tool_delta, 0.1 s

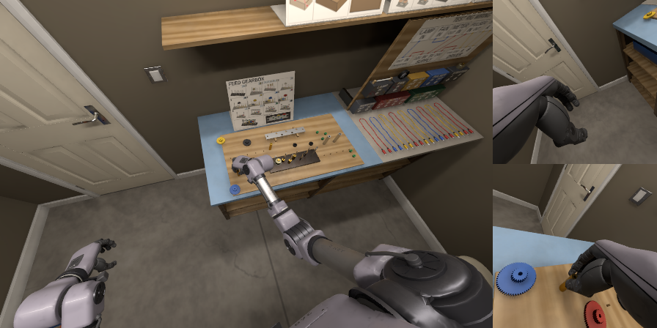R -41 811 384, -9 99 5, -86 -10 51, 7, tips 19 40 125, 22 63 127, 5 60 126, -15 91 122, -35 78 110. L -477 665 -10, 0 100 0, 49 0 -87, 44, tips 15 -18 124, 23 -76 126, 5 -76 125, -13 -76 122, -34 -77 109. Base. Head -29 62. Camera 871, 0 88 47, 100 0 0

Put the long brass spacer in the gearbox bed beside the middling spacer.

R500501493500500500493t500509497i500495499m500496498r500501500l500501500 L500500500500500500501t500501500i500500500m500500500r500500500l500500500 B500500500 E500499
